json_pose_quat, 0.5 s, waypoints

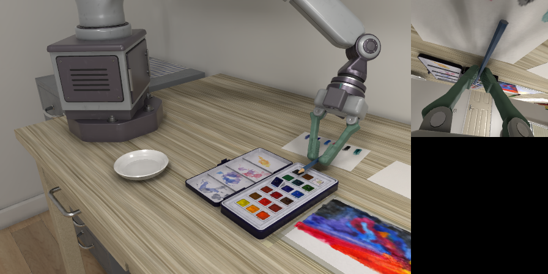R 455 -213 776, -37 -45 -81, 78 -62 -1, 6. Camera 295 -799 1098, -8 90 -43, 100 8 -3
{"arm": {"position": [0.455, -0.213, 0.776], "rotation": [0.129, 0.856, 0.415, -0.279], "gripper": 0.006}}

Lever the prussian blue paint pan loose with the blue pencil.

{"arm": {"position": [0.454, -0.213, 0.774], "rotation": [0.132, 0.854, 0.414, -0.285], "gripper": 0.020}}
